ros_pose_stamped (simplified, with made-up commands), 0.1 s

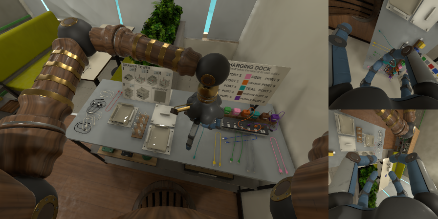R 621 -127 810, 0 71 -71, 71 50 50, 56, tips 0 -38 179, 38 0 179, 0 38 179, -38 0 179. L 386 -160 395, 1 -13 -99, 55 83 -10, 9, tips 0 13 163, 115 0 177, 1 -15 163, -123 0 175. Base. Head 0 54. Camera 111 -3 885, 58 0 -81, 0 -100 0
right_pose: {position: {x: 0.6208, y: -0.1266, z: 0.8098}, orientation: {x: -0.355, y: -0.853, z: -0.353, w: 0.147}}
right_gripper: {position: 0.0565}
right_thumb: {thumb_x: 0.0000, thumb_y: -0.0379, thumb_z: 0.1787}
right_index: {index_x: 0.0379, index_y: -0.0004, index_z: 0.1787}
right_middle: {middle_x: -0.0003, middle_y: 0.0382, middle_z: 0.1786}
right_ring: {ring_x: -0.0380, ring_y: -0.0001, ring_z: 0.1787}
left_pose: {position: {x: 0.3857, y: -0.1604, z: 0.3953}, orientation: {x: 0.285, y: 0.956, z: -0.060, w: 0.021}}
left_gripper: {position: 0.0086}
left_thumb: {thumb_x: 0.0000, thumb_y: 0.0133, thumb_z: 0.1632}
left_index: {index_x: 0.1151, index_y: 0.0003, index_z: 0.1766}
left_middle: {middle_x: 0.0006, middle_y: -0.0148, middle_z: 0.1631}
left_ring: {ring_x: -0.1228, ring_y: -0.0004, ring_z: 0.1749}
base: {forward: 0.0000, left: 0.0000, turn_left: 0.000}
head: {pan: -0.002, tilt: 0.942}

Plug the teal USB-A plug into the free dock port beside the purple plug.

right_pose: {position: {x: 0.6208, y: -0.1272, z: 0.8098}, orientation: {x: -0.355, y: -0.853, z: -0.353, w: 0.147}}
right_index: {index_x: 0.0384, index_y: -0.0004, index_z: 0.1787}
right_middle: {middle_x: -0.0003, middle_y: 0.0382, middle_z: 0.1785}
right_ring: {ring_x: -0.0383, ring_y: -0.0004, ring_z: 0.1788}
left_pose: {position: {x: 0.3964, y: -0.1538, z: 0.4539}, orientation: {x: 0.299, y: 0.949, z: -0.092, w: 0.029}}
left_gripper: {position: 0.0000}
left_thumb: {thumb_x: 0.0000, thumb_y: 0.0049, thumb_z: 0.1567}
left_index: {index_x: 0.1160, index_y: 0.0003, index_z: 0.1766}
left_middle: {middle_x: 0.0003, middle_y: -0.0009, middle_z: 0.1526}
left_ring: {ring_x: -0.1290, ring_y: -0.0004, ring_z: 0.1704}
base: {forward: -0.0001, left: -0.0001, turn_left: 0.000}
head: {pan: -0.001, tilt: 0.943}
